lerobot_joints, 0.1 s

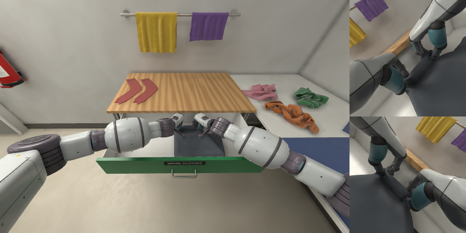R joints 73 46 -62 101 19 -42 43, 819 -152 52, 33 5 -94, 88 36 32, 0, tips 22 50 152, 33 69 155, 6 68 153. L joints 91 32 -86 98 11 -52 68, 817 -25 52, 32 -5 -95, -89 34 -31, 0, tips 20 -52 151, 29 -68 154, 6 -69 153. Torso joints 382. Base. Head 0 42. Camera 236 0 673, 74 0 -67, 0 -100 0
{"right_j1.pos": 73.3, "right_j2.pos": 45.6, "right_j3.pos": -61.7, "right_j4.pos": 101.0, "right_j5.pos": 19.2, "right_j6.pos": -42.0, "right_j7.pos": 43.4, "right_grip.pos": 0, "right_thumb_x.pos": 22.0, "right_thumb_y.pos": 49.5, "right_thumb_z.pos": 151.9, "right_index_x.pos": 33.2, "right_index_y.pos": 69.1, "right_index_z.pos": 155.0, "right_middle_x.pos": 5.8, "right_middle_y.pos": 67.6, "right_middle_z.pos": 153.3, "left_j1.pos": 91.4, "left_j2.pos": 31.8, "left_j3.pos": -86.4, "left_j4.pos": 97.6, "left_j5.pos": 10.9, "left_j6.pos": -52.4, "left_j7.pos": 67.8, "left_grip.pos": 0, "left_thumb_x.pos": 20.1, "left_thumb_y.pos": -52.1, "left_thumb_z.pos": 150.7, "left_index_x.pos": 28.9, "left_index_y.pos": -68.2, "left_index_z.pos": 154.1, "left_middle_x.pos": 5.7, "left_middle_y.pos": -69.4, "left_middle_z.pos": 153.4, "t1.pos": 382.4, "forward.pos": 0.0, "left.pos": 0.0, "turn_left.pos": 0.0, "pan.pos": 0.0, "tilt.pos": 42.1}

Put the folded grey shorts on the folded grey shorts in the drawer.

{"right_j1.pos": 73.6, "right_j2.pos": 45.3, "right_j3.pos": -61.7, "right_j4.pos": 100.5, "right_j5.pos": 19.5, "right_j6.pos": -41.8, "right_j7.pos": 43.0, "right_grip.pos": 24, "right_thumb_x.pos": 21.0, "right_thumb_y.pos": 31.5, "right_thumb_z.pos": 152.9, "right_index_x.pos": 31.2, "right_index_y.pos": 84.1, "right_index_z.pos": 154.0, "right_middle_x.pos": 5.8, "right_middle_y.pos": 84.6, "right_middle_z.pos": 154.3, "left_j1.pos": 91.5, "left_j2.pos": 31.7, "left_j3.pos": -86.3, "left_j4.pos": 97.1, "left_j5.pos": 11.1, "left_j6.pos": -52.0, "left_j7.pos": 67.5, "left_grip.pos": 25, "left_thumb_x.pos": 21.1, "left_thumb_y.pos": -31.1, "left_thumb_z.pos": 152.7, "left_index_x.pos": 29.9, "left_index_y.pos": -84.3, "left_index_z.pos": 154.1, "left_middle_x.pos": 5.7, "left_middle_y.pos": -84.4, "left_middle_z.pos": 154.4, "t1.pos": 382.4, "forward.pos": 0.0, "left.pos": 0.0, "turn_left.pos": 0.0, "pan.pos": 0.0, "tilt.pos": 42.1}
